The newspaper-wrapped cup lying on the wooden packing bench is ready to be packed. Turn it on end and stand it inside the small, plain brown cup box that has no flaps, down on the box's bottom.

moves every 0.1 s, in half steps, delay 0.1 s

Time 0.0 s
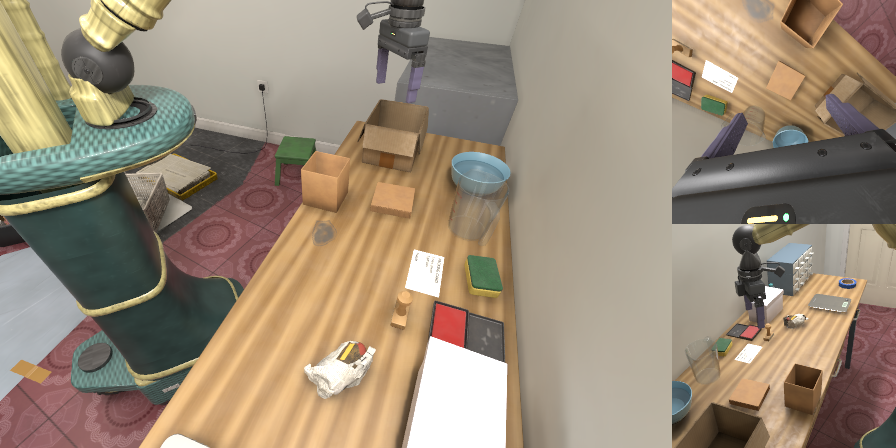C543 R534572437500600500456500590110e460491430

hold
R500500500500526500500
R500500500500568500500
R499498502500594500500
R500498500500600500500
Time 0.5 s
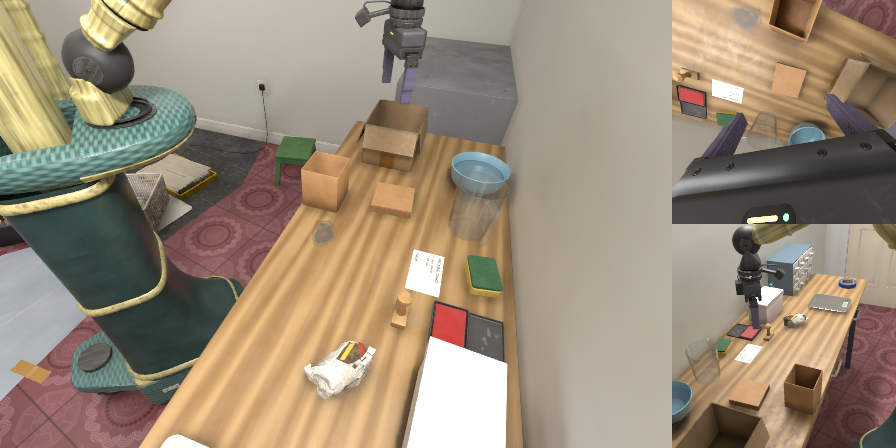C543 R534573437500600500488500599110e460491431

R500500500500600500500
R500500500500600500500
R500500500500600500500
R498500499500600500500
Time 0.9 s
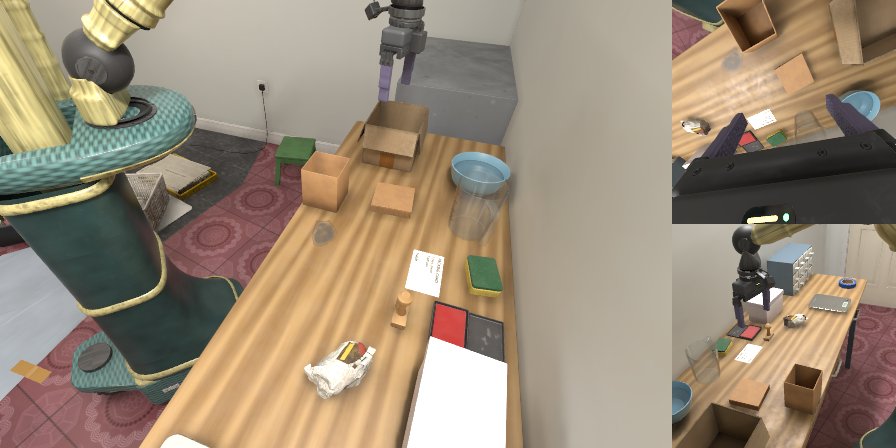C543 R534572437500600500560500580110e459492437

R492512475502584501500
R477528438507554503500
R469540411513536506500
R465542406515530504500
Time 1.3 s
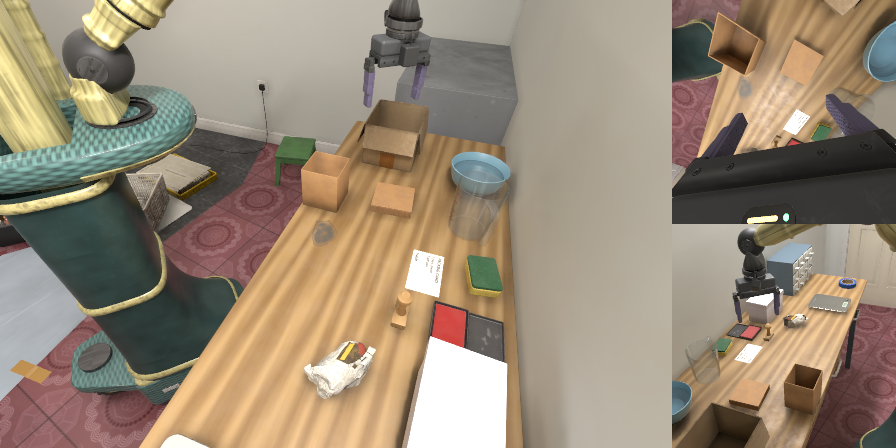C543 R531577429498600504593500537110e459492437

R467544410515530504500
R469544411513530503500
R470544407513530503500
R468544408514530501500
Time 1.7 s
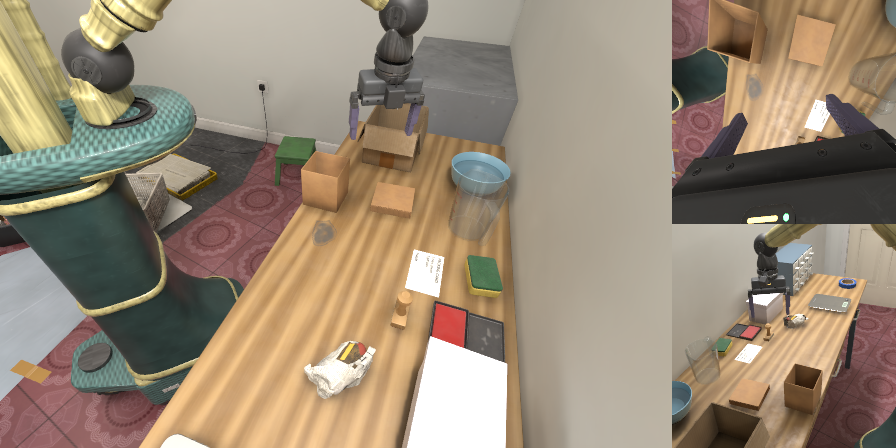C543 R524587409498599515599500515110e460491424

R468544408516530500500
R468542408516530500500
R470542409514530498500
R470544409514530498500
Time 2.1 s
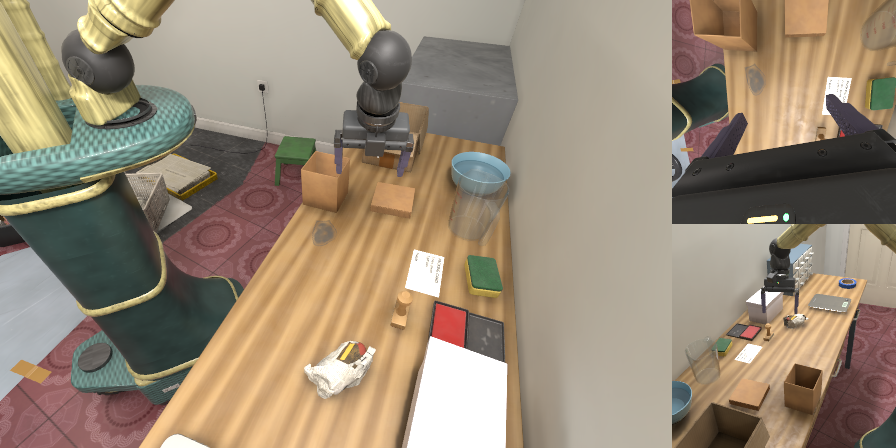C543 R518596388502596527600500492110e461494409

R471542408512530497500
R471542408512530497500
R471542408514530496500
R471542408515530494500
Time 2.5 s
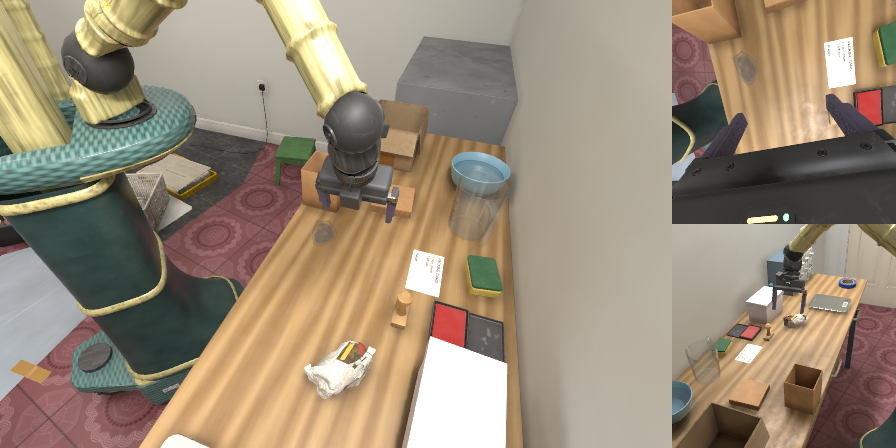C543 R511606368511593535595500469110e461500392

R471542405513530493500
R471544405511532493500
R472542406511532493500
R472542406512530492500
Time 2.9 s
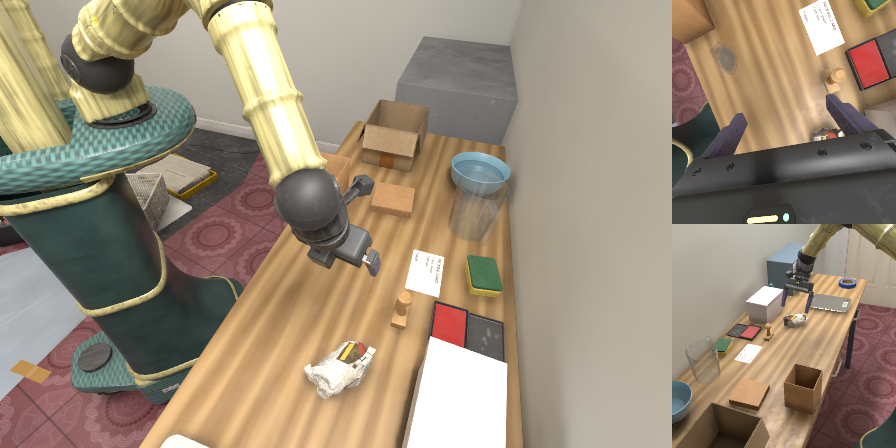C543 R506615348524589540585500448110e458509374

R474542405512530492500
R474542405510530490500
R472542406509530489500
R471542405510532487500
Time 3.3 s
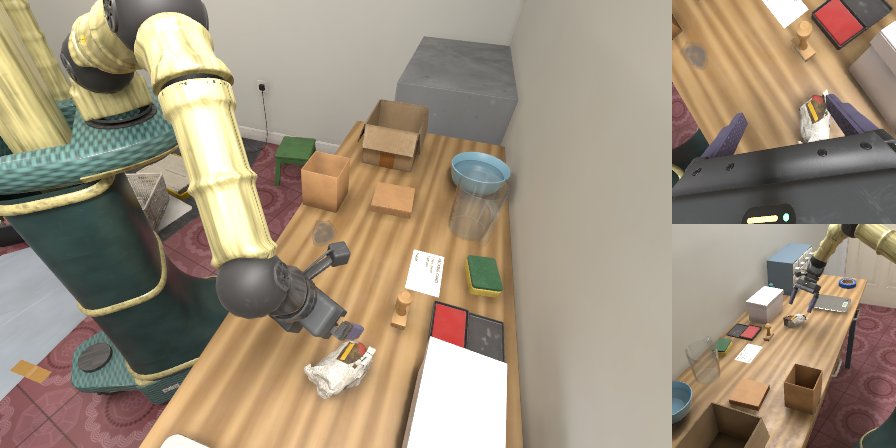C543 R500625327539583540571500430110e451522357

R475538413509528489500
R477532423506524489500
R487522449503518493500
R495510478
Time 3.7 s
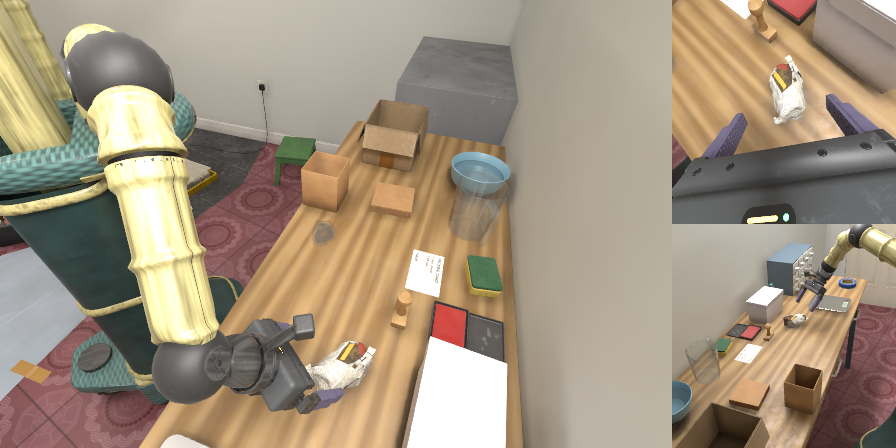C543 R495633309553577536556500417110e441535344

hold
hold
R500502503501500498500
R511524512505502491500
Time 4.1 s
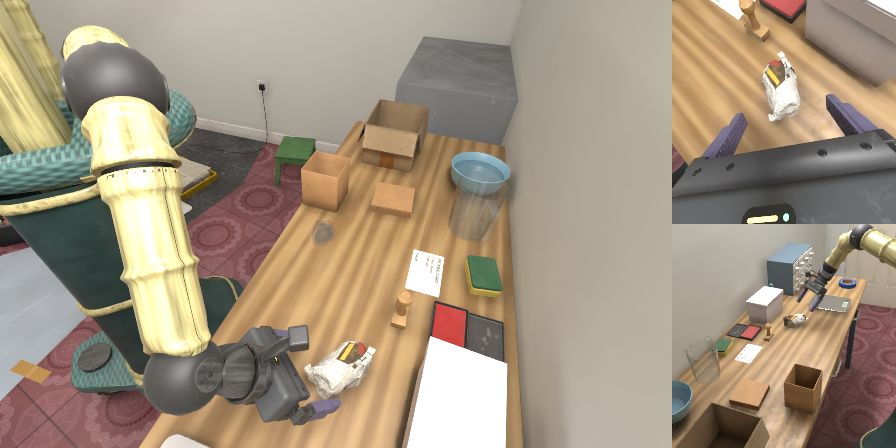C543 R495633308554576535554500416110e440538343

R521550522510504485500
R528566525513504480500
R528566522512502479495
R525554520509500482500
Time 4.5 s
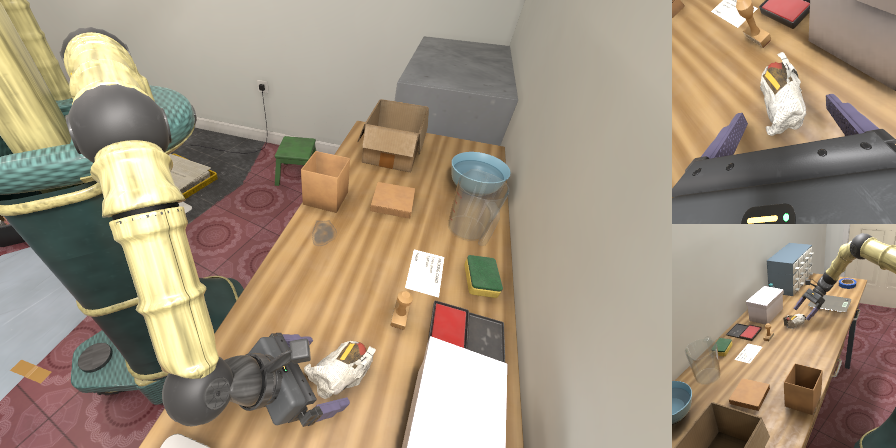C543 R500644312564567539552500415107e438548340

R520536513508502486460
R511520506505502491460
R503508502502500497460
R500502500500500500460
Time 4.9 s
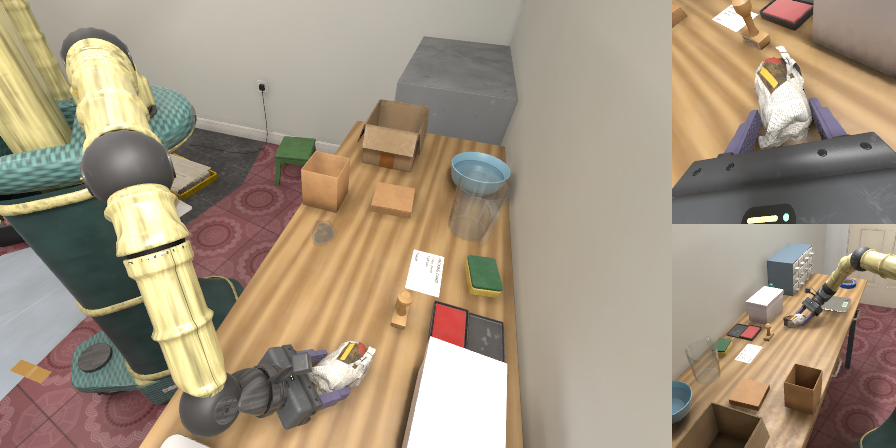C543 R503651315569559542552500415067e436561338

R499502502500500500490
R500502500500500500490
R500502500499500502490
hold
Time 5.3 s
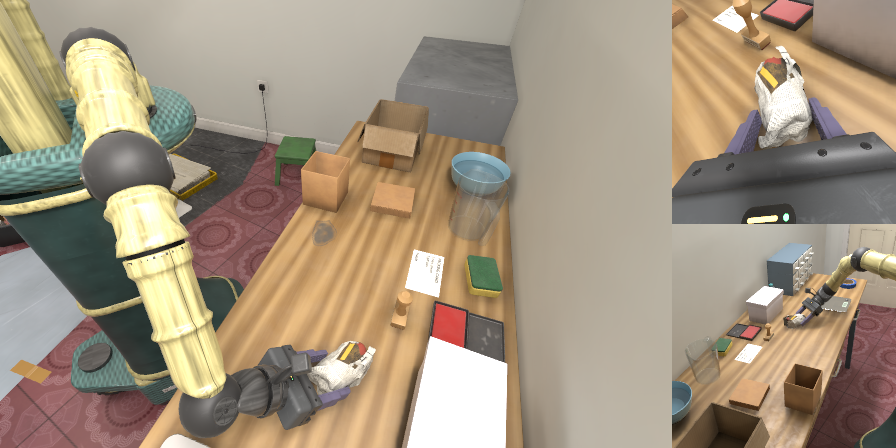C543 R503651315569558542552500415066e436561338

hold
hold
R500484513497498507500e521466509
R499464527493494512500
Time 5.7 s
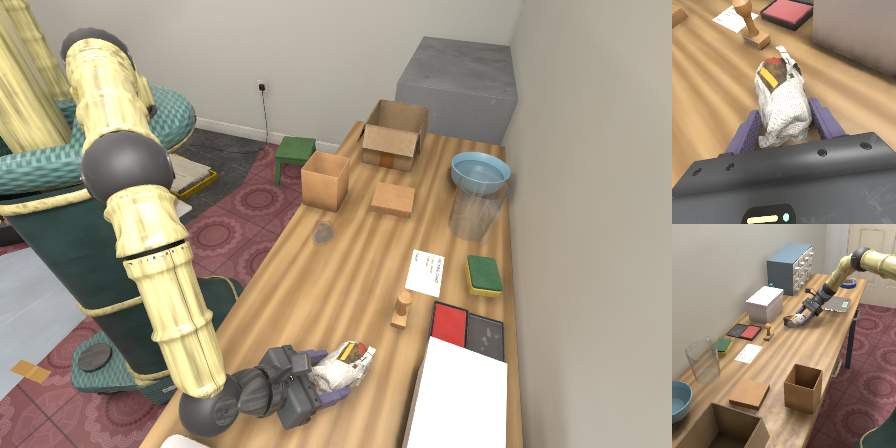C543 R503651315569559542552500415066e436561338

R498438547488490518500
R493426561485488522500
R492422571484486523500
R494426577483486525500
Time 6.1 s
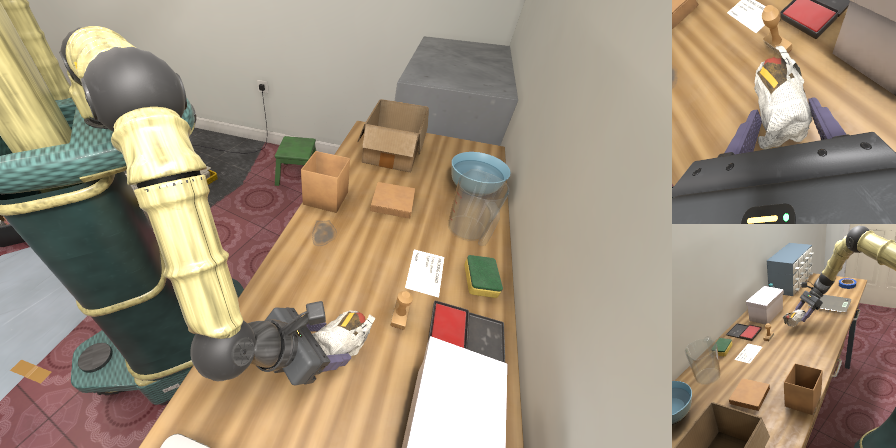C543 R502638326557572540558499419066e444539345

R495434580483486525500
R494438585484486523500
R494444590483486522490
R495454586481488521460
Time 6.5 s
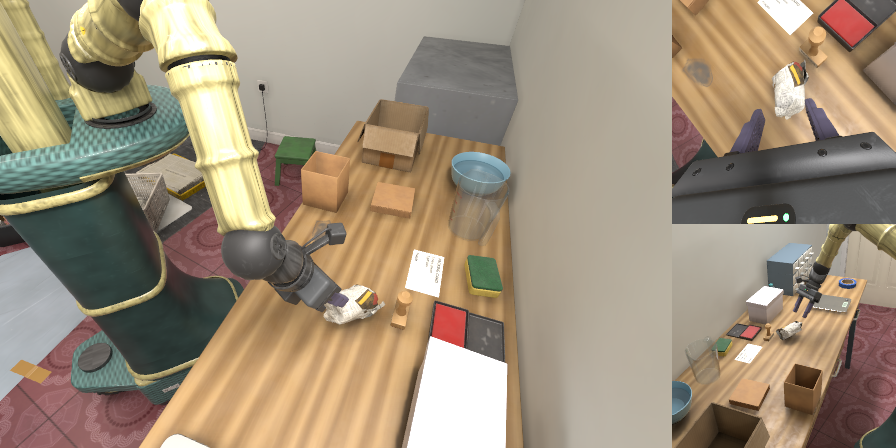C543 R500624344540585534566500425057e451515362

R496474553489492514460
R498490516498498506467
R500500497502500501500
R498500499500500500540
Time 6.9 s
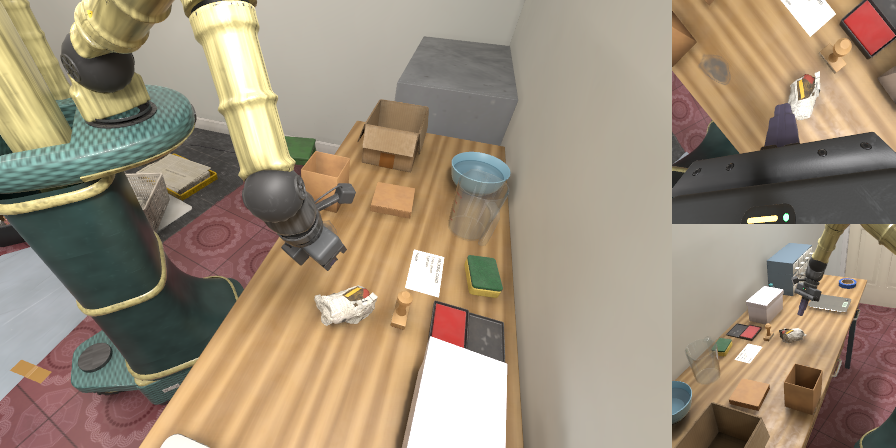C543 R500619353531590530569500428000e455504375

R497504500501508498540
R497512495502520497540
R492520488504528495540
R489522488505532494540
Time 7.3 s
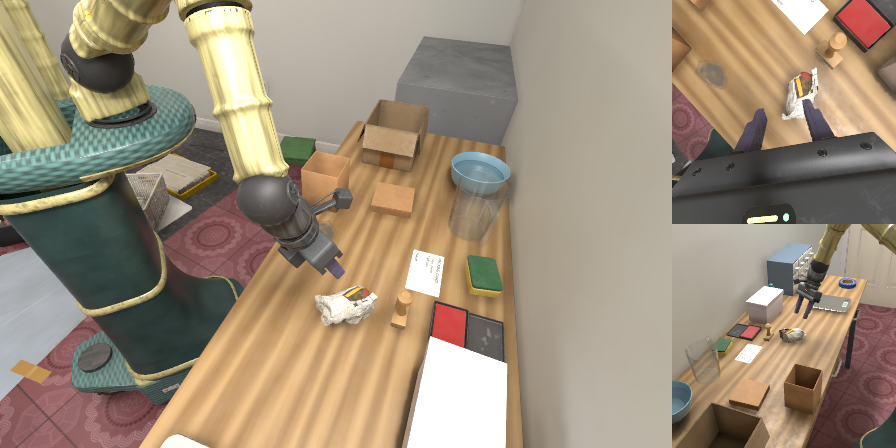C543 R499621352536589528562500421061e454504374

R490524487505534491539
R490526484506534489500
R487528484507532485500
R485528483507530482500
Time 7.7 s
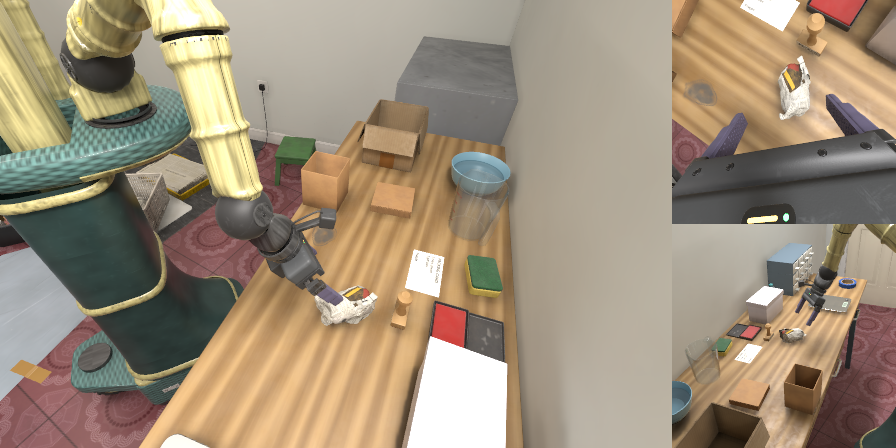C543 R497627349548585521540500408110e450506366

R485528483507526482500
R488524486505520481500
R492516491503512487500
hold
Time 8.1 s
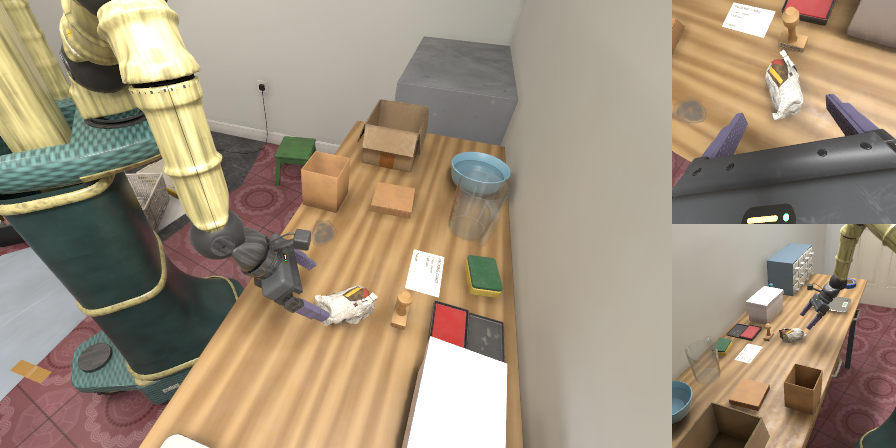C543 R494633346562577515523500403110e443512356

R500500500
hold
R503502500
R513520503502498491500
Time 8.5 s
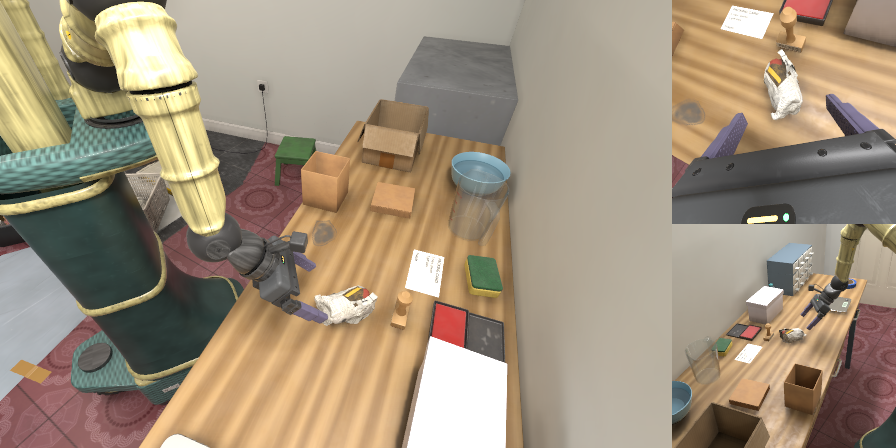C543 R494633346563577514522500403110e443513355

R528546507504498483500
R537564509505498478500
R541566510506498477495
R534554509505498478500
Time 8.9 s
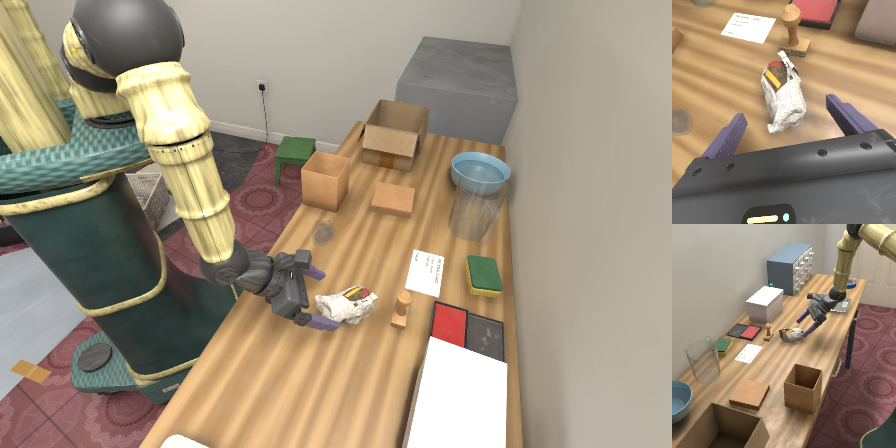C543 R501644347572567518524500403110e445525350

R523540506504500483460
R515524504502500488460
R507510501501500496460
R500502500500500500490
